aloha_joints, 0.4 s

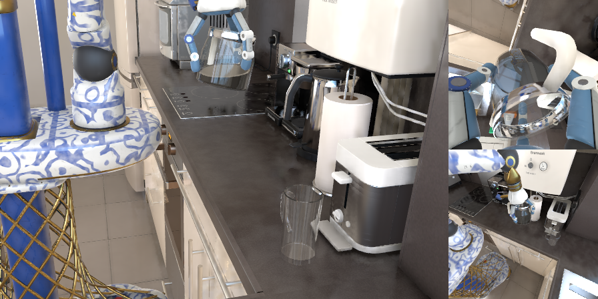R joints 110 19 67 88 -19 76 -35, 304 -387 317, 9 -12 -99, 99 -12 11, 97, tips 0 -60 147, 48 27 147, -49 27 146. Torso joints 589. Camera 54 -1245 495, 26 89 -38, 96 -27 2
[1.918, 0.334, 1.165, 1.538, -0.335, 1.324, -0.607, 0.69, 0.000, -0.060, 0.147, 0.048, 0.027, 0.147, -0.049, 0.027, 0.146, 0.589]

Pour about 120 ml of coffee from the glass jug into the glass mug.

[1.779, 0.485, 1.112, 1.344, -0.533, 1.440, -0.863, 0.58, 0.000, -0.029, 0.144, 0.005, 0.005, 0.134, -0.005, 0.005, 0.133, 0.589]
